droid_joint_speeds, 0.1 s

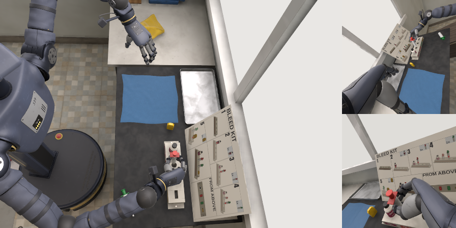R joints 51 27 -38 81 77 -50 37, 663 -48 962, -7 83 -55, 99 12 4, 15, tips 15 29 124, 23 60 126, 6 59 125, -10 42 56, -22 42 51. L joints 5 125 10 114 133 -52 -9, 441 311 1133, 0 0 -100, -85 52 0, 96, tips 15 12 123, 21 -106 124, 4 -106 125, -13 -107 122, -28 -104 102. Torso joints 629. Base. Camera 578 -375 1995, 4 45 -89, 99 13 11

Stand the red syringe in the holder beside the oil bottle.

[-0.08, -0.06, 0.05, -0.18, 0.10, 0.06, -0.06, 0.99, 0.000, 0.000, 0.000, 0.000, 0.000, 0.000, 0.000, 0.000, 0.000, 0.000, 0.000, 0.000, 0.000, 0.000, 0.000, 0.00, 0.00, 0.00, 0.00, 0.00, 0.00, 0.00, 0.00, 0.000, 0.000, 0.000, 0.000, 0.000, 0.000, 0.000, 0.000, 0.000, 0.000, 0.000, 0.000, 0.000, 0.000, 0.000, 0.000, 0.000, 0.000, 0.00]
